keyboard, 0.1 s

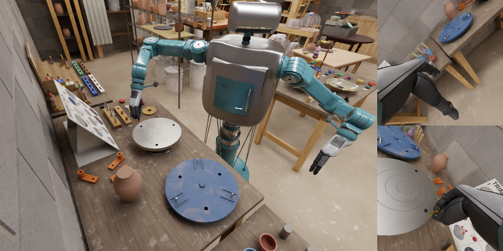R -246 581 821, 0 100 0, -23 0 -97, 2, tips 16 38 124, 24 57 125, 6 53 125. L 566 592 532, 0 100 0, 79 0 62, 96, tips 15 12 123, 21 -106 124, 4 -106 125. Base. Camera 706, 2 61 79, 100 -3 0

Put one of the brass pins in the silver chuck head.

R> d2 f1 s2 x2 thumb -1 -1 1 middle 0 2 2
